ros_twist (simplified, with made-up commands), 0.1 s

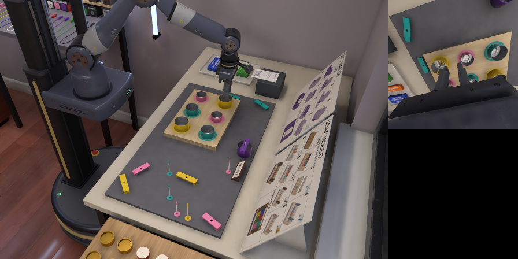R 598 156 147, 0 1 -100, 4 -100 -1, 23. Base. Camera 915 -949 971, -29 69 -67, 92 38 0

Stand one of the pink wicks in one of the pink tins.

twist: {linear: {x: 0.082, y: -0.211, z: 0.007}, angular: {x: -0.04, y: -0.01, z: -0.16}}
gripper: {position: 0.023}
cmd_vel: {linear: {x: 0.000, y: 0.000}, angular: {z: 0.00}}
